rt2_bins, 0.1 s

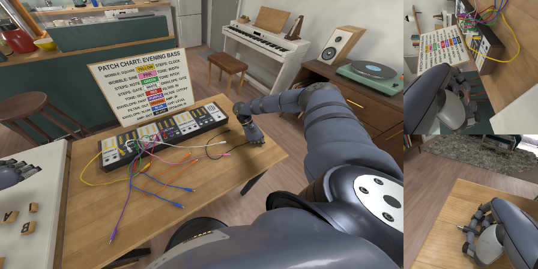R 418 -491 -5, -1 -41 -91, -100 0 1, 1, tips 18 35 105, 19 56 107, 6 45 62, -10 43 56, -22 42 51. L 506 440 176, 70 12 -70, -18 98 0, 10, tips 17 -29 107, 17 -65 107, 6 -43 74, -10 -40 66, -21 -40 59. Base. Camera 120 -28 604, 58 -24 -78, -38 -93 0

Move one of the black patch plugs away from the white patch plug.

0 128 128 128 128 128 128 255 127 126 129 127 130 129 128 128 128 128 128 128 128 127 128 128 128 128 128 128 128 227 128 128 128 128 128 128 128 128 128 128 128 128 128 128 128 128 128 128
